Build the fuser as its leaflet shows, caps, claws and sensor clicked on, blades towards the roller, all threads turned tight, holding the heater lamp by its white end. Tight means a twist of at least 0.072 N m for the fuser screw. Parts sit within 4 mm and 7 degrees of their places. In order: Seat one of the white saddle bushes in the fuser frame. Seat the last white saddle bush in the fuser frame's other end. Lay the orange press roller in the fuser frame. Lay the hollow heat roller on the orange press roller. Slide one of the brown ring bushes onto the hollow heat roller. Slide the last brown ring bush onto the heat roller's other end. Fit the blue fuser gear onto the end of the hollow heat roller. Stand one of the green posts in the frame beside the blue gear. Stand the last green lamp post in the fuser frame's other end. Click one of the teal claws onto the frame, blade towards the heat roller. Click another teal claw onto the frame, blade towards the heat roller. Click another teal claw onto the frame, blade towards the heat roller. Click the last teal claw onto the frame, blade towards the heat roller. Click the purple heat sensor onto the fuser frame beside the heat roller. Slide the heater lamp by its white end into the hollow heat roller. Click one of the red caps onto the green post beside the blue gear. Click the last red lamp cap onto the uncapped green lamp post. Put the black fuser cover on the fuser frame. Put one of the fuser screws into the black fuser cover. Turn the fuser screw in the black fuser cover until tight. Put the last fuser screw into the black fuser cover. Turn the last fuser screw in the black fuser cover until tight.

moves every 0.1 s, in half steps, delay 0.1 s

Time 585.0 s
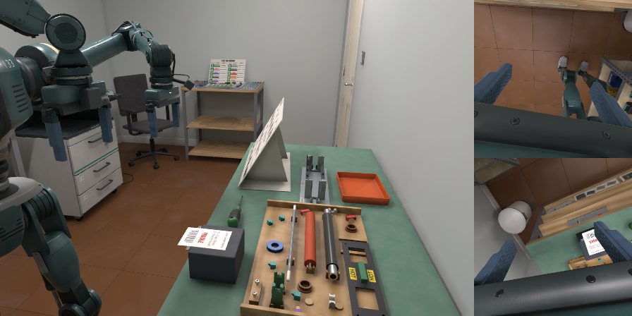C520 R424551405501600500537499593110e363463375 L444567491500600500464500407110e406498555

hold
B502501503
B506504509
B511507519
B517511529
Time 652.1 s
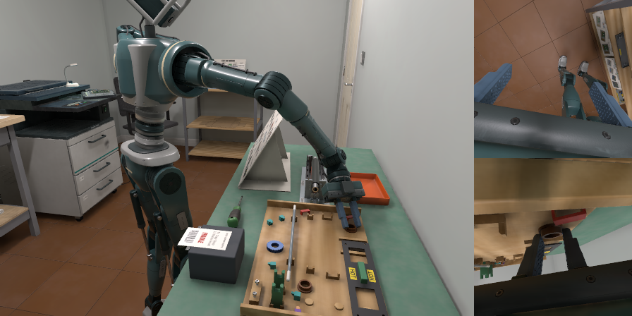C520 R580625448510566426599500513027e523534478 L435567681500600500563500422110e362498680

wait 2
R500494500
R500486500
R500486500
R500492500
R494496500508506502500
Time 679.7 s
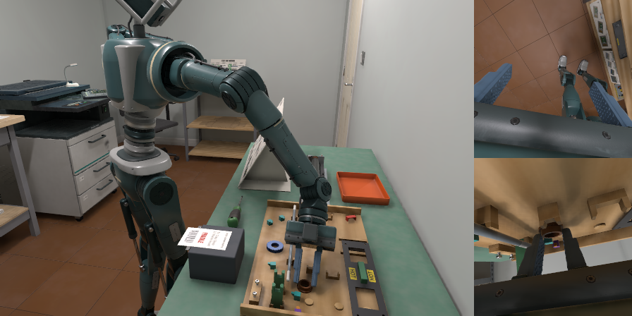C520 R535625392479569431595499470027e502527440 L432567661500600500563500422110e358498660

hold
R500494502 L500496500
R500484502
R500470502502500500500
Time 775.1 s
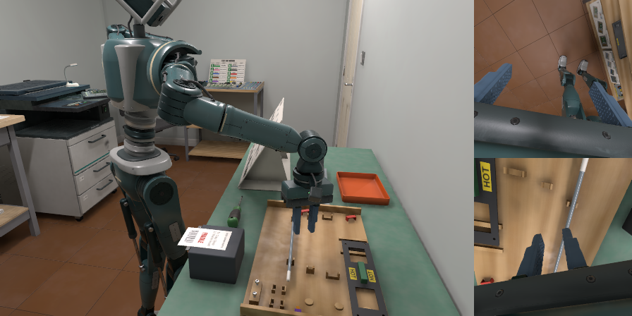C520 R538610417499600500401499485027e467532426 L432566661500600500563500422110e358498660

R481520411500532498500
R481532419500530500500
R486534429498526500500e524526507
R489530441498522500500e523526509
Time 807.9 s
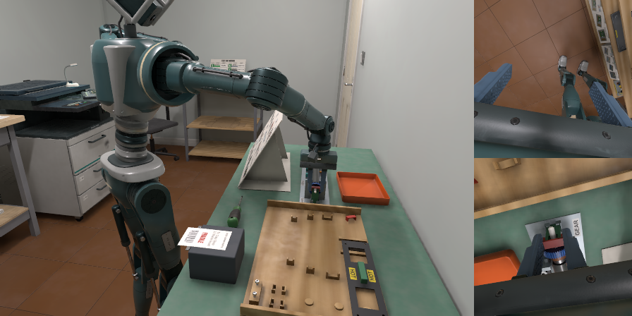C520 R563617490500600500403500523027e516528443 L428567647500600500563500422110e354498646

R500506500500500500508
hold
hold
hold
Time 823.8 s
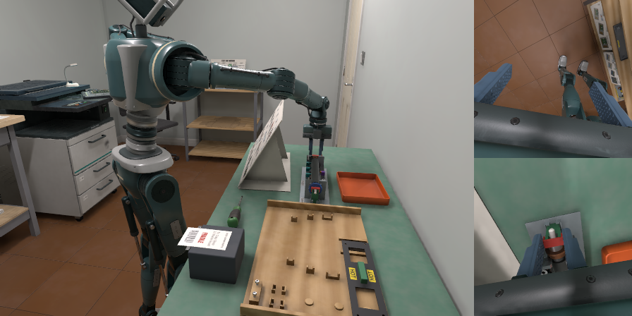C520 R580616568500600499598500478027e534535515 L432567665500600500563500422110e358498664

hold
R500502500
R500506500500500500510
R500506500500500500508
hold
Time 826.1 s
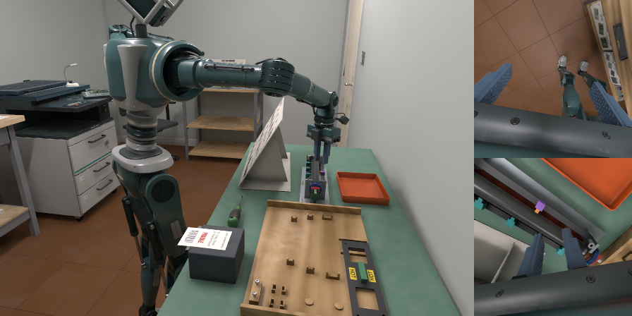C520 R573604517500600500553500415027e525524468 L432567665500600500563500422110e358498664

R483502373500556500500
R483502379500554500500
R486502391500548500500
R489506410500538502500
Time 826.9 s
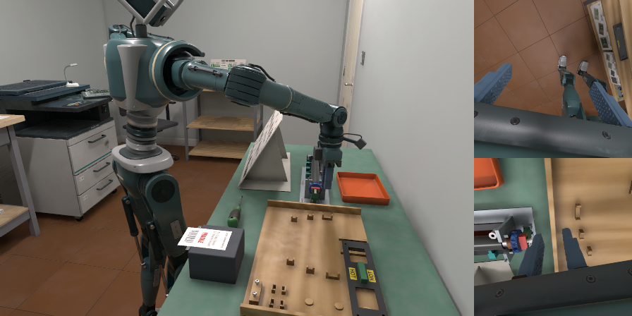C520 R567607474500600500490500400027e504526445 L432567665500600500563500422110e358498664

R496522456500520500500
R499510480
R498504494
hold
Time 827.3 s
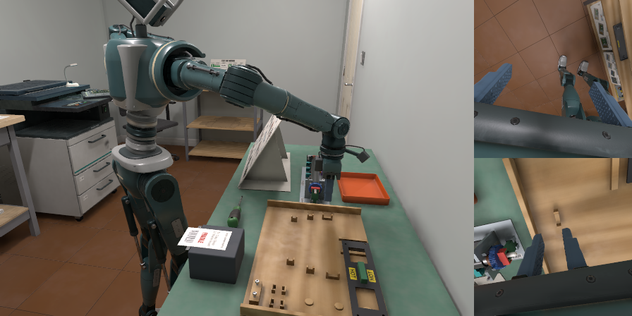C520 R566611466500600500479500402027e501526443 L432567665500600500563500422110e358498664

R500500500
B499499500
B495495500
B486489500
B476481500
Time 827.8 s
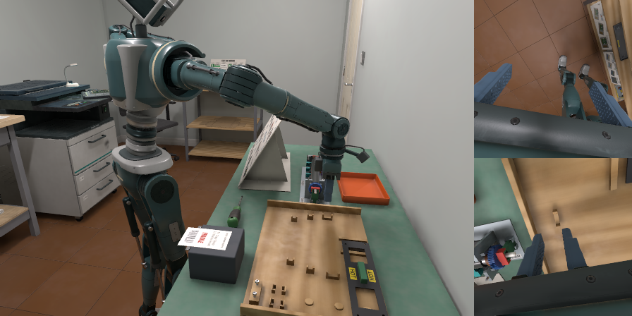C520 R566611466500600500479500402027e501526442 L432567664500600500563500422110e358498663

B468474500
B463469500
B461467500
B463468500
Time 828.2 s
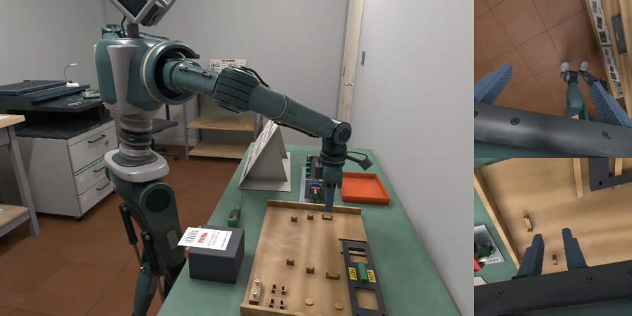C520 R562611450500600500479500402027e498526427 L429567649500600500563500422110e355498648

B467472500
B473478500
B482486500
B492494500
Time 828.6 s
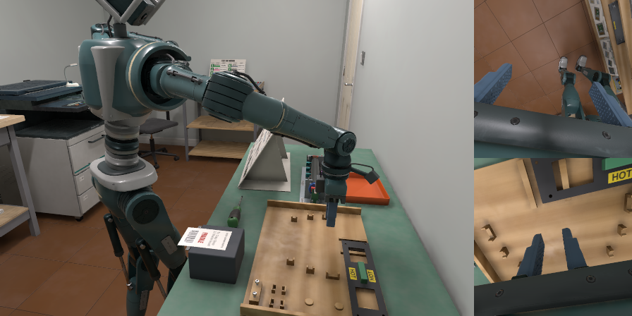C520 R559612431500600500479500402027e494526408 L425566630500600500563500422110e351498629

hold
hold
hold
hold
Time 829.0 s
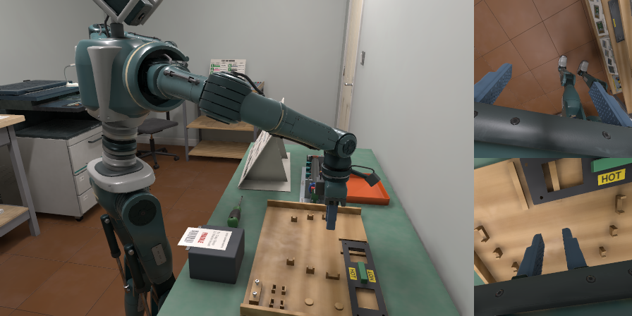C520 R558611430500600500479500402027e494526406 L424567628500600500563500422110e350498627

hold
hold
hold
R503494490500486500500
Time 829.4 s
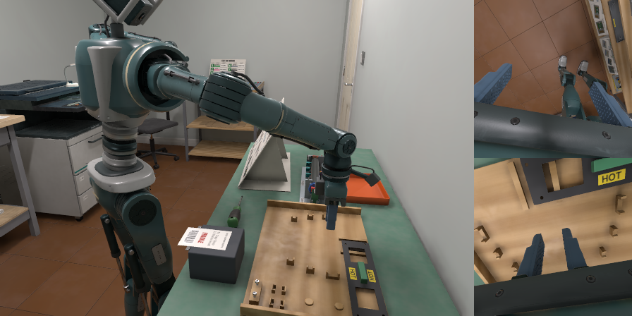C520 R558611430500600500479500402027e494526406 L424567628500600500563500422110e350498627

R507490480500474500500
R509490473500464500500
R510494471500460500500
R512502465500454498500
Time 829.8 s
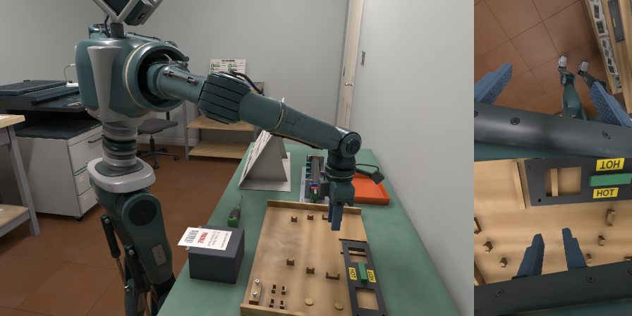C520 R559610425500600500499500400027e493526406 L424567628500600500563500422110e350498627

R514508461500446498500
R515512453500436500500
R519514449500428500500
R519516447500424498500
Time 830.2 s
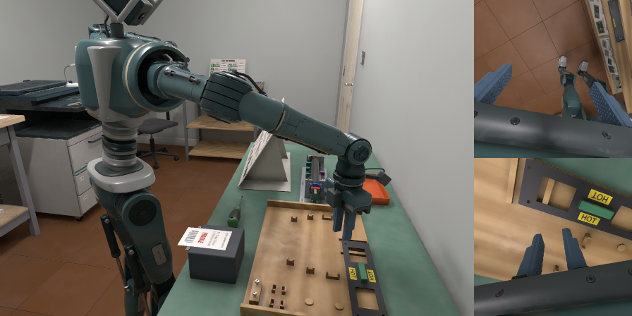C520 R562611416500600500539500408027e494526406 L424567628500600500563500422110e350498627

R519514447500424498500
R517514447500426498500
R517514449500430498500
R517516455500436498500
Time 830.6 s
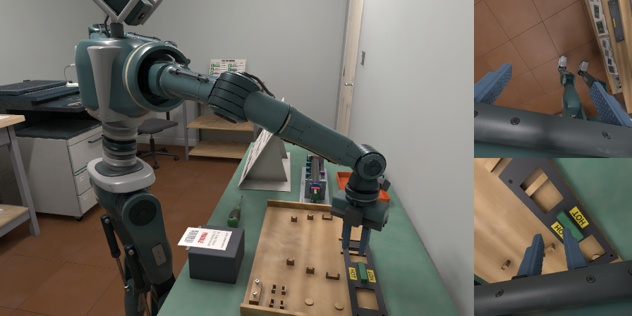C520 R566614405501600501581500441027e498526409 L424567628500600500563500422110e350498627

R516516461500444498500
R510514471500456500500
R507512480500468500500
R503512488
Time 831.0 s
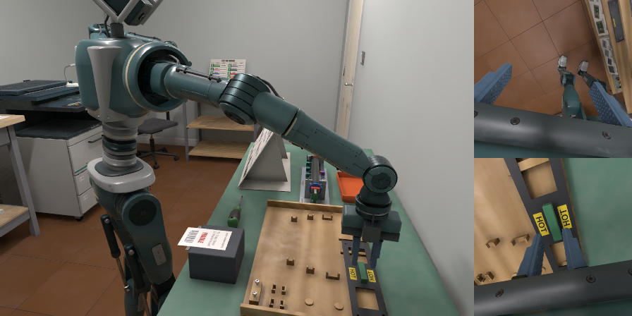C520 R569617398501600501597500474027e503528414 L424567628500600500563500422110e350498627

R502512494500494500500
R500508500
R500504500
hold
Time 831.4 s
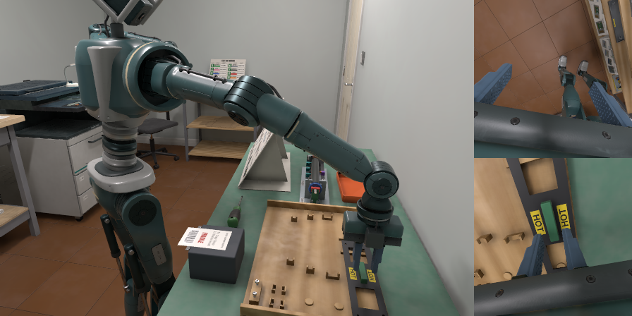C520 R569619397501600502598500479027e505529416 L424567628500600500563500422110e350498627

hold
R500506500
R500512500498500500500
R500526500
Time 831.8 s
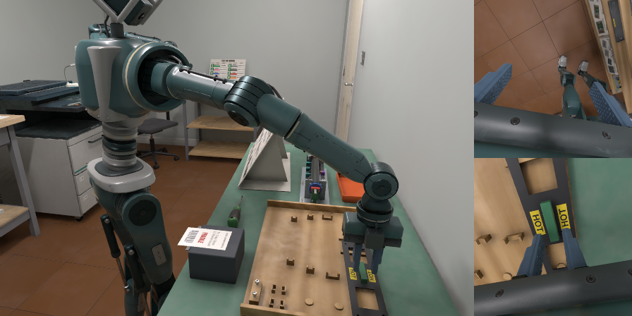C520 R569620397501600501598499479027e505530416 L424567628500600500563500422110e350498627

R500534502
R500526500
hold
hold
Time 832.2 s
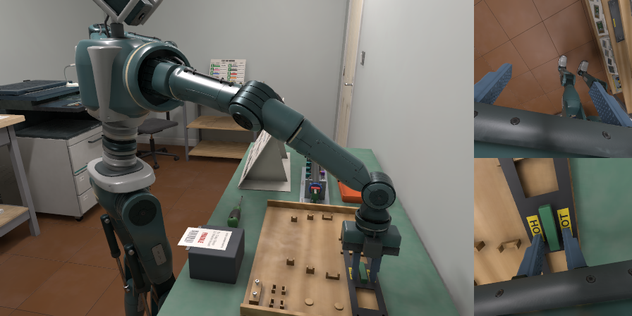C520 R569625397501600501598499479027e508533419 L424567628500600500563500422110e350498627

R500498500500500500473
hold
hold
hold
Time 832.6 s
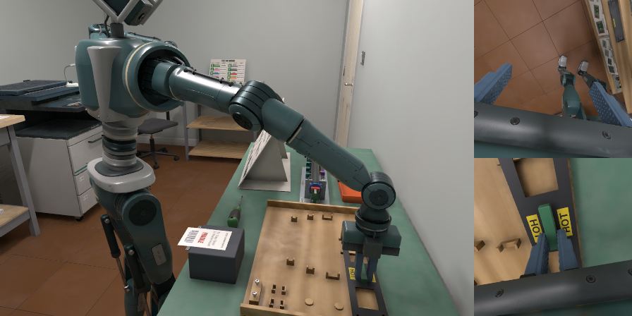C520 R569625397501600501598500479014e508533419 L424567628500600500563500422110e350498627

hold
hold
R500486502
R500474502
R500476500
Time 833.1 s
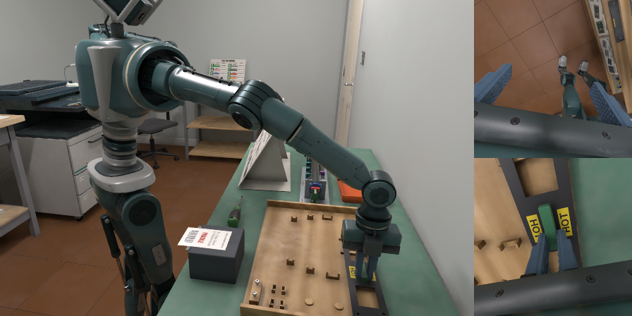C520 R569623397501600501598499479013e507532419 L424567628500600500563500422110e350498627

R500484504
R500478528
R499468552
R500462568
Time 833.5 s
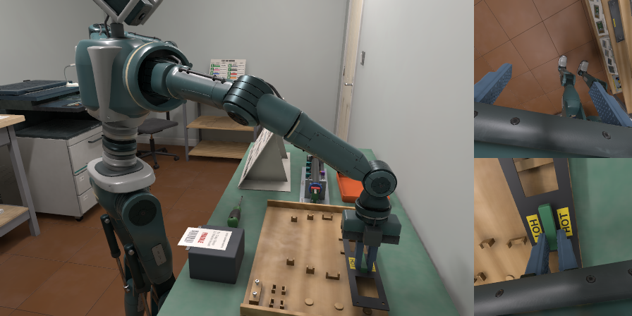C520 R569619401501600501598500479013e505529416 L425567628500600500563500422110e350498627

R502462572
R503470580
R501480592
R500484608500502500500
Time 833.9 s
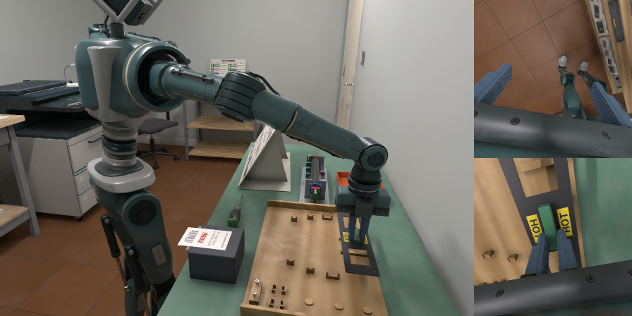C520 R569612417500600500598500479013e501527412 L424567628500600500563500422110e350498627

R499484622
R501484628
R501484628
R501486628
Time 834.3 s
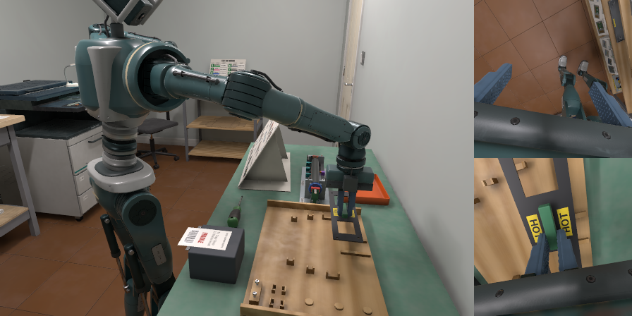C520 R570609442501600500597499478013e504526415 L424567628500600500563500422110e350498627

R499486628e543496550
R499484628
R501482628500500500500
R501486626
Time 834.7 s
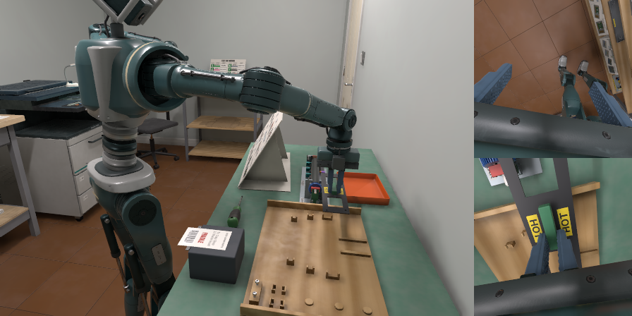C520 R570606469501600500597499478013e512526424 L424567628500600500563500422110e350498627

R501486626
R501486628500500500500
R499486624
R500488608e529494585
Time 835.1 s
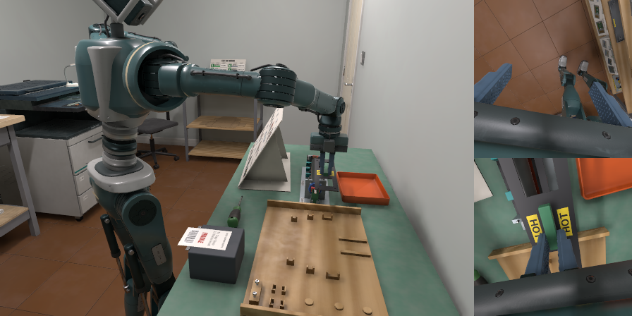C520 R570603496500600499597500478013e521526440 L424567628500600500563500422110e350498627

R501492592
R503502582
R500514578500500500500
R500520570
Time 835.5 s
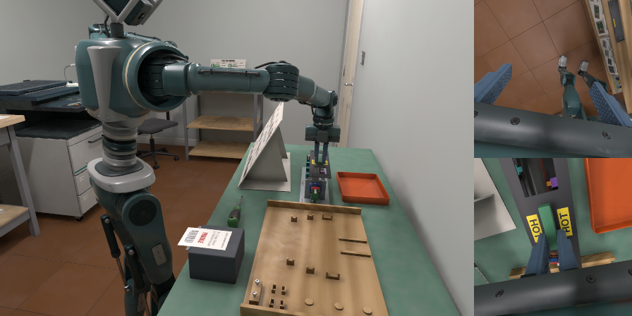C520 R571602515500600500597500478013e526526457 L424567628500600500563500422110e350498627

R499518560
R500514536
R501512514
hold
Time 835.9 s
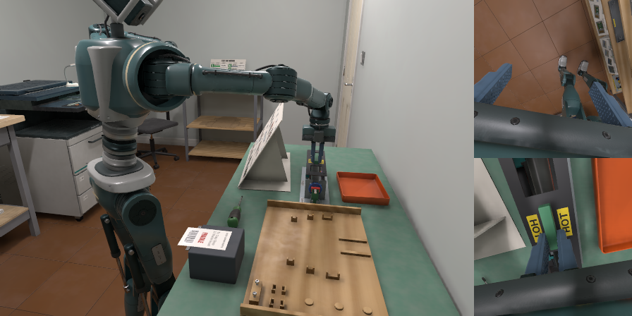C520 R571606526500600499597500478013e527529469 L424567628500600500563500422110e350498627

hold
R500500498
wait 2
R500506498
R500512498502500502500
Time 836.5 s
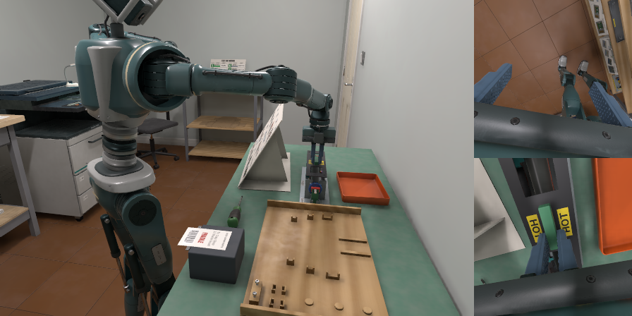C520 R571607526500600500597500478013e527529469 L424567628500600500563500422110e350498627

R500514498
R500512500
R500510502
R500512500
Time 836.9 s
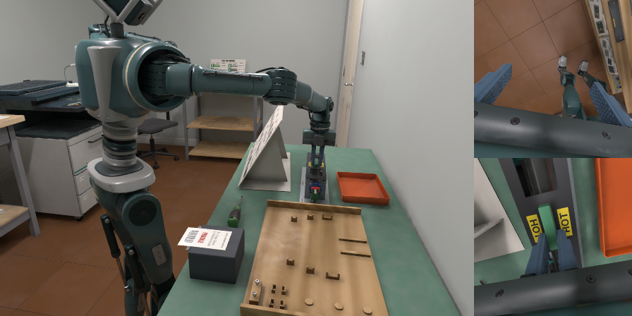C520 R571609525499600500597501478013e527530469 L424567628500600500563500422110e350498627

hold
hold
hold
hold
R500494500
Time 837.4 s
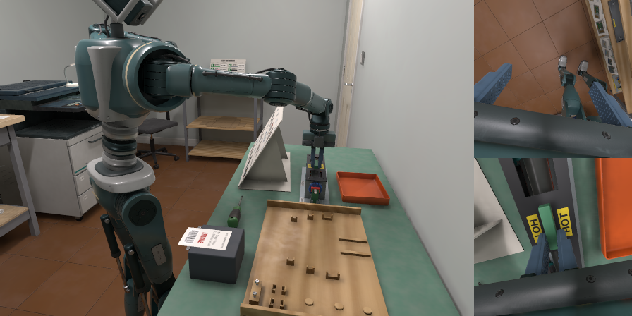C520 R571610525499600500597501478013e527531470 L424567628500600500563500422110e350498627

R500486500
R500480500
R500482500
hold
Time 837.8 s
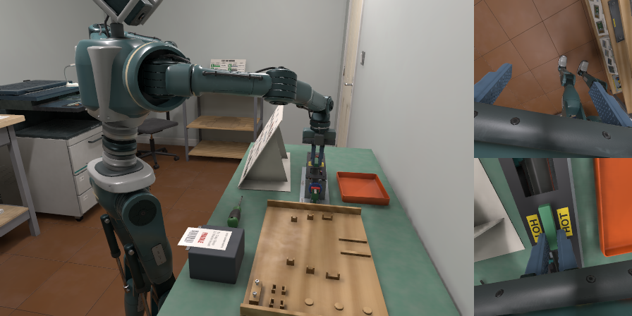C520 R571608525499600500597501478013e527530469 L424567628500600500563500422110e350498627

hold
hold
hold
R500506500498500500500
R500510502
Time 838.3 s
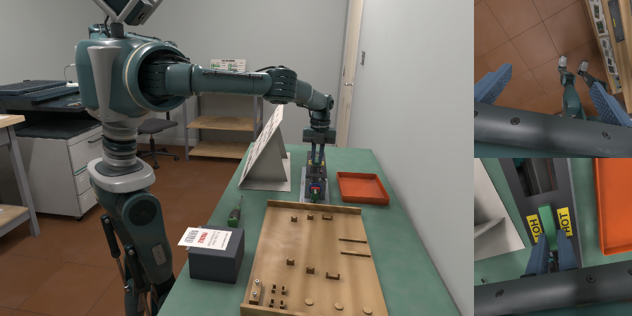C520 R571607525499600500597501478013e527529469 L424567628500600500563500422110e350498627

R498512502
R500510500
R500510498
R500510500
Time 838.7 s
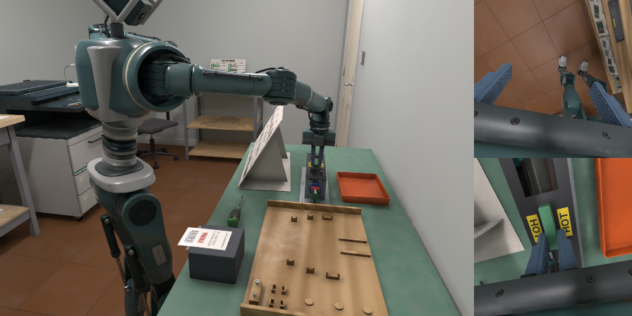C520 R571610525499600500597501478013e527530470 L424567628500600500563500422110e350498627

R500506500
R500502500
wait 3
R500494500
R500486500
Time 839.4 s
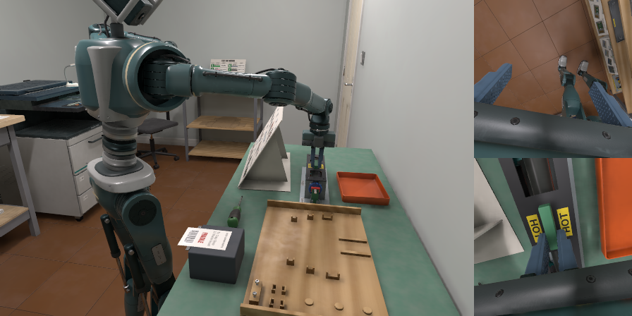C520 R571611526500600500597500478013e527531470 L424567628500600500563500422110e350498627

R500480500
R500482500
hold
hold
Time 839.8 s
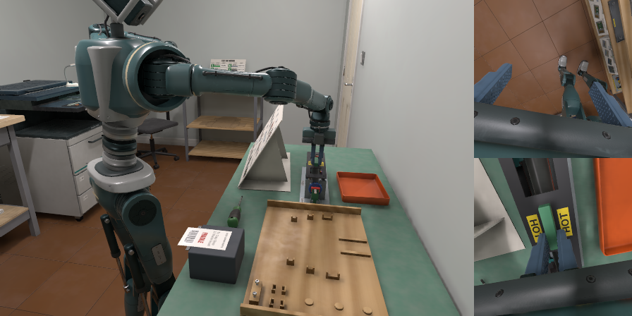C520 R571608525499600500597501478013e527530469 L424567628500600500563500422110e350498627

hold
hold
R500506500
R502510500498500502500
R502512500
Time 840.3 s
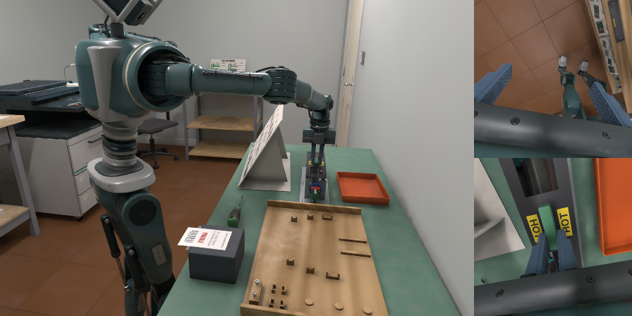C520 R571608525499600499597501478013e527530469 L424567628500600500563500422110e350498627

R500512500
R500512500
R500510500
hold
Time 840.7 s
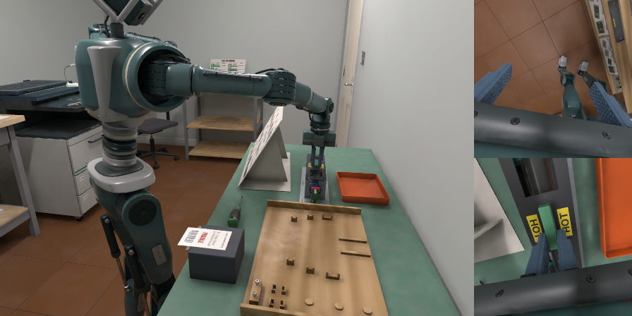C520 R571610526498600499597501477013e527531471 L424567628500600500563500422110e350498627

hold
hold
hold
R500494498
R500488498
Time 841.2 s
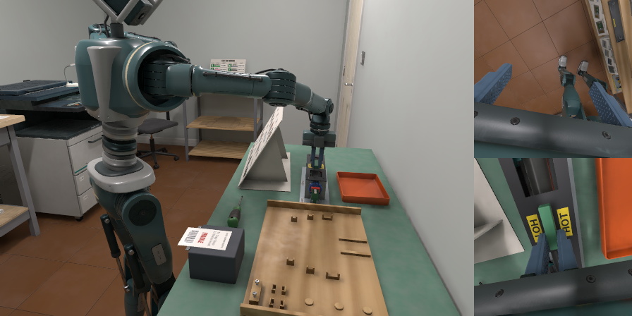C520 R571610526499600500597501477013e527531470 L424567628500600500563500422110e350498627

R502482500
R500484500
R500490500
hold
